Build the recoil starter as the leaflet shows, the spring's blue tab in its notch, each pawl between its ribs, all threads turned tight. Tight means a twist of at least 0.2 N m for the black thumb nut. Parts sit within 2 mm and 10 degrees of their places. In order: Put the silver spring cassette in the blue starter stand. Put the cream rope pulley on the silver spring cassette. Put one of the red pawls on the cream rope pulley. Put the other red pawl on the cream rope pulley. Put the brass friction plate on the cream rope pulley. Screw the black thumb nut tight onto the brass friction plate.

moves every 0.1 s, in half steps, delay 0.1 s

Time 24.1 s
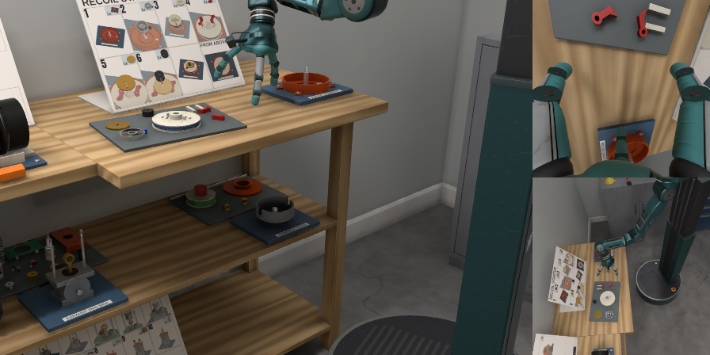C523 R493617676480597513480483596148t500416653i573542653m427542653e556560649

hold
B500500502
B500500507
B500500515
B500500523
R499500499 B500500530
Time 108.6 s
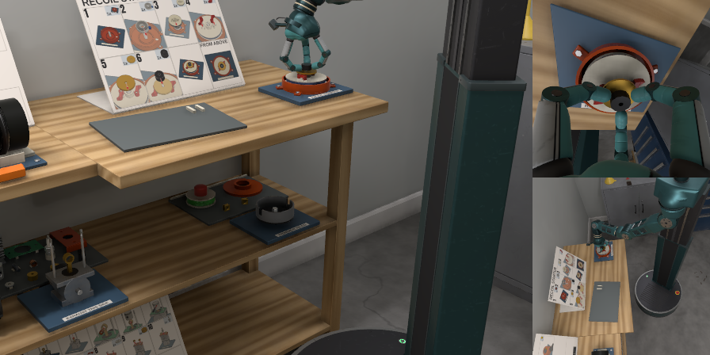C523 R531619721515598510583482553032t500475636i521512636m479512636e549550660

R499498499500382500500
R497498500500382500500
R497500500500380500500
R500500500499382499500
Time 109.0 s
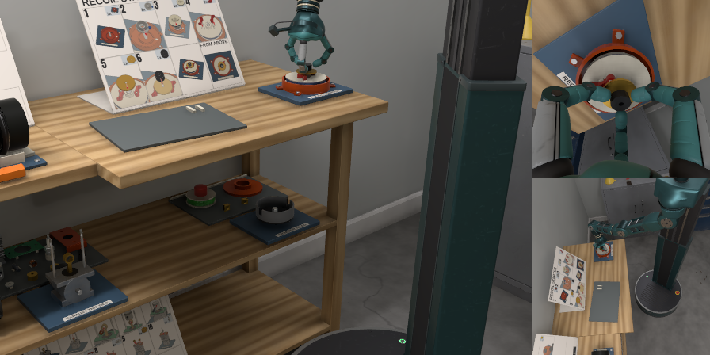C523 R531618721502598518515482597032t500475636i521512636m479512636e545543666

R499500499499382499500
R499500499500382500500
R499500499500380500500
R499500499500380500500
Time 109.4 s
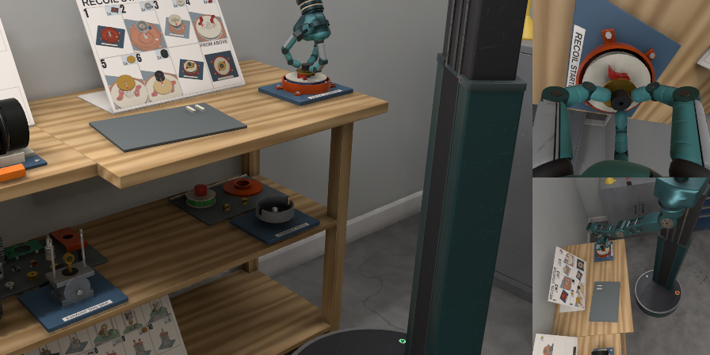C523 R530619721488598513437482575032t500475636i521512636m479512636e542543665

R500500497500382500500
R501500499501382499500
R500500500501382499500
R499500499501382499500
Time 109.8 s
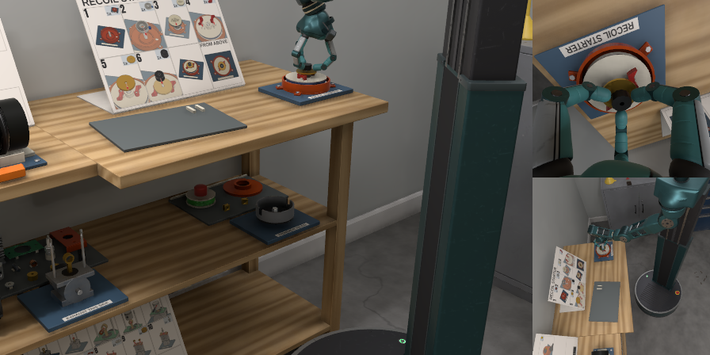C523 R530618721482598500402482501032t500475636i521512636m479512636e542550658

R500500497500382500500
R500500497500382500500
R501500499500382500500
R500500500500382500500
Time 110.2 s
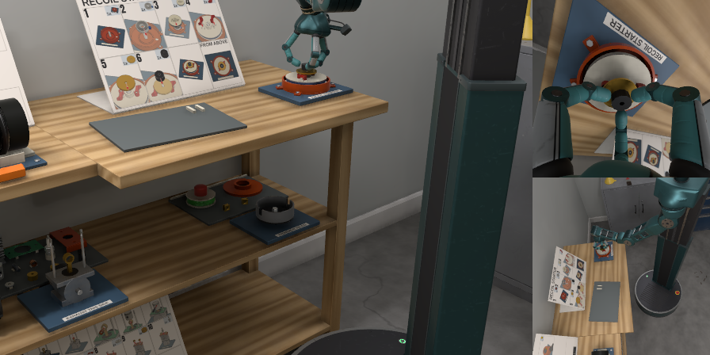C523 R530618721488598487434482427032t500475636i521512636m479512636e544557652

R501500501501396499500
R501500501503438500500
R501500499501478501500
hold
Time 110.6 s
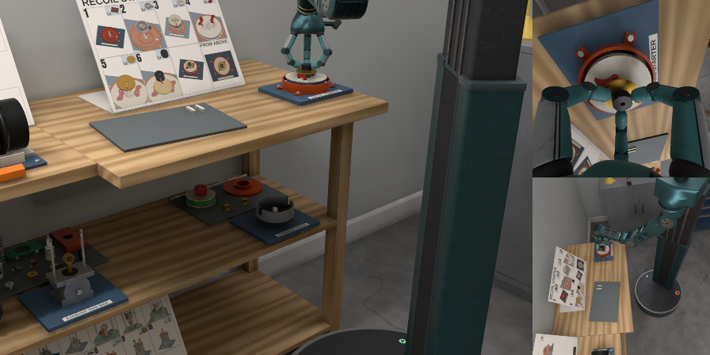C523 R530618721500599483496483402032t500475636i521512636m479512636e547560649

hold
hold
Rt500502500i499499500m501500500
Rt500507500i496498500m506497500
R501500499499504499500t500510500m509495500
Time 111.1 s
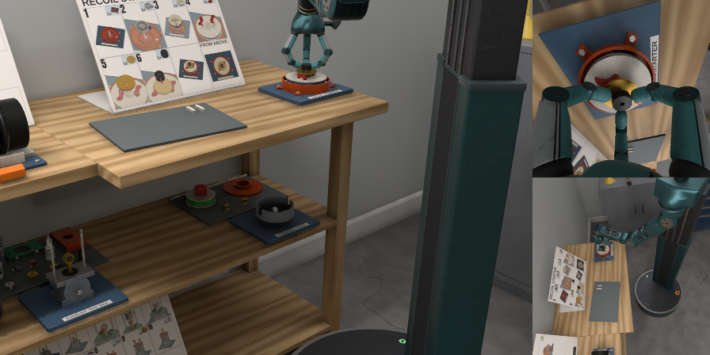C523 R530618721499599483497483401031t500476636i521512636m479512636e547560649

R501500499500510500500t500504500i496498500m504498500
R500500500500528500500t500499499i498499499m501499499
R501502499500550500500t500502496i493496495m506497494
R500502500500580500500t500507495i489494492m511494492
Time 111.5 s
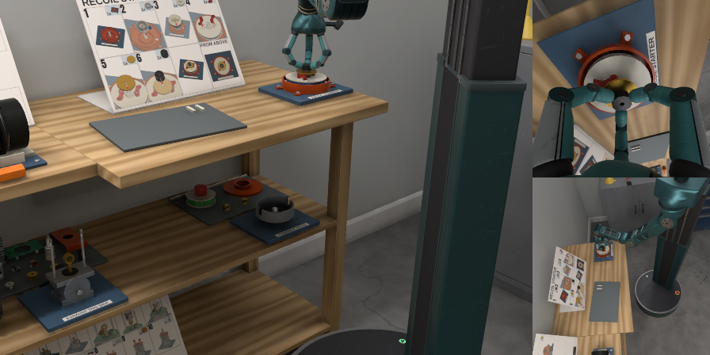C523 R531618721497599483483483403025t500479637i518511637m482510637e546560649

R500500500500604500500t500508495i489493492m512493492
R500498500500616500500m511494493
R500498500500618500500i490494494
R500498500500618500500
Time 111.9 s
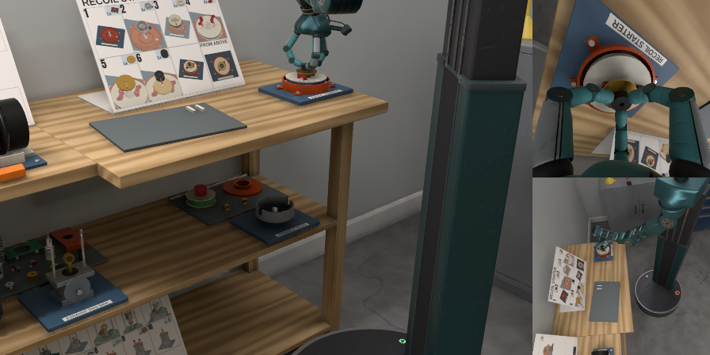C523 R530619721486599490422483440023t500480635i517510635m483510636e544557652

R499498501499618501500
R499498501499618501500
R499498501499618501500
R499500501500618500500
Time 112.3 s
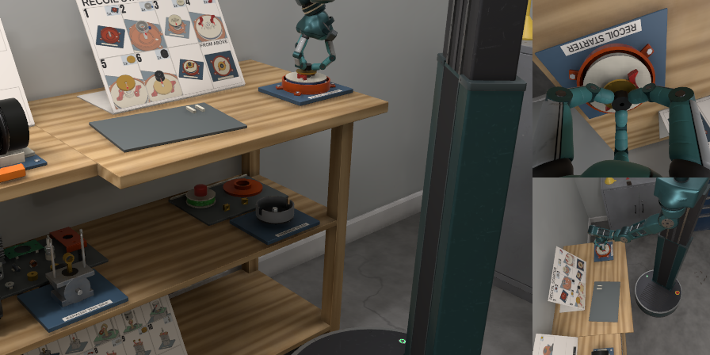C523 R530619721483598503403483519023t500480636i517510636m483510636e542550659

R499500501500618500500
R499498501501618501500
R499498501500618503500
R499498501500618503500
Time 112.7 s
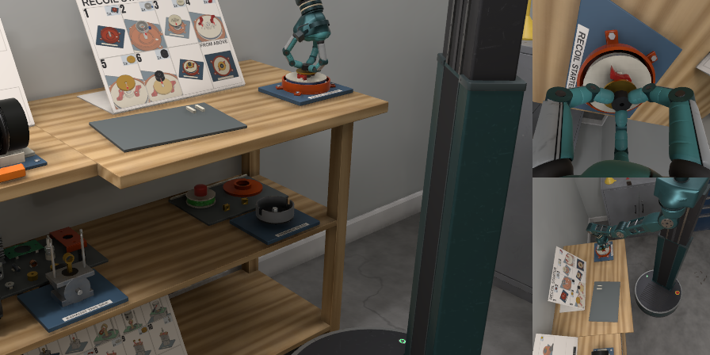C523 R530619721492598515450483585023t500480636i517510636m483510636e542542665

R499500501500618500500
R500500503500618500500
R500498503501618501500
R500500503501618501500
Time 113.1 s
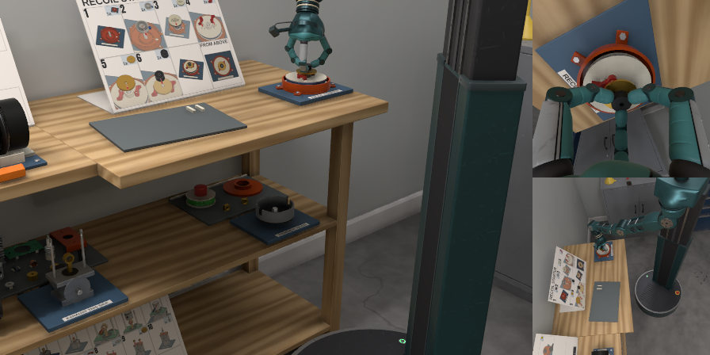C523 R531619721506599516530483594023t500480636i517510636m483510636e545542666

R500500503501618501500
R500500503501618499500i491493493m510493492
R500500503501618499500i491493494m510493493
R500500503501618499500i491493494m510493493
